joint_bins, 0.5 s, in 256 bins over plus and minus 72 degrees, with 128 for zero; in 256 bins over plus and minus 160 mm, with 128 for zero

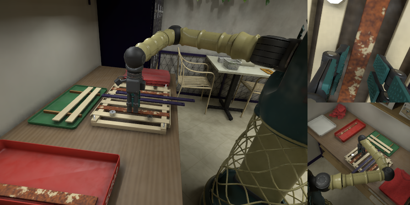R joints 99 89 75 114 87 85 74, 562 -567 57, 0 -1 -100, -74 -67 1, 42. Torso joints 634. Base. Camera 971 -38 457, -62 -61 -49, -73 68 8

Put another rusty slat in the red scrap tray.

127 128 127 128 127 126 128 95 128 128 128 128
